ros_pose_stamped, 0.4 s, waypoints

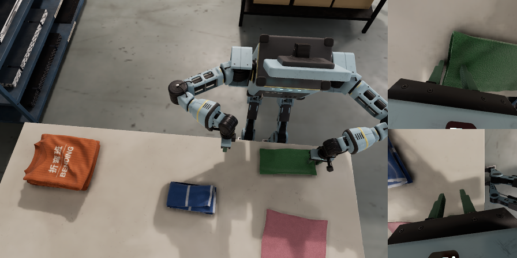R 419 -292 960, 9 0 -100, -100 1 -9, 36. L 417 191 836, 0 -13 -99, 0 -99 13, 39. Base. Camera 1071 -351 2418, -45 -7 -89, -10 99 -3
right_pose: {position: {x: 0.4186, y: -0.2923, z: 0.9598}, orientation: {x: -0.704, y: 0.709, z: -0.034, w: 0.033}}
right_gripper: {position: 0.0358}
left_pose: {position: {x: 0.4166, y: 0.1914, z: 0.8357}, orientation: {x: 0.998, y: 0.000, z: 0.000, w: 0.064}}
left_gripper: {position: 0.0389}
base: {forward: 0.0000, left: 0.0000, turn_left: 0.000}

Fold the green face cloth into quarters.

right_pose: {position: {x: 0.4188, y: -0.2923, z: 0.9597}, orientation: {x: -0.704, y: 0.709, z: -0.033, w: 0.033}}
left_pose: {position: {x: 0.4167, y: 0.1912, z: 0.8326}, orientation: {x: 0.998, y: 0.000, z: 0.000, w: 0.063}}
left_gripper: {position: 0.0358}
base: {forward: 0.0001, left: -0.0001, turn_left: 0.000}
